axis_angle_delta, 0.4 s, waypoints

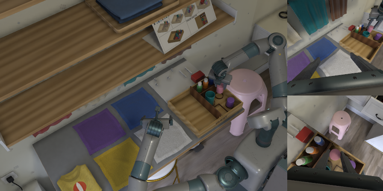R 500 -255 107, 11 -32 -94, -94 -34 0, 44. L 531 244 230, 51 -50 -70, -70 -71 0, 128. Base. Camera -200 830 1588, 52 -36 -78, -66 -75 -8

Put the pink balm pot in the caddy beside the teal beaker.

right position: -0.1 -0.1 -3.6; rotation: 0.90 0.17 0.40 0.1; gripper: 3.9
left position: 0.0 0.0 0.0; rotation: 0.16 0.99 0.00 0.1
base: 0.0 0.0 0.0
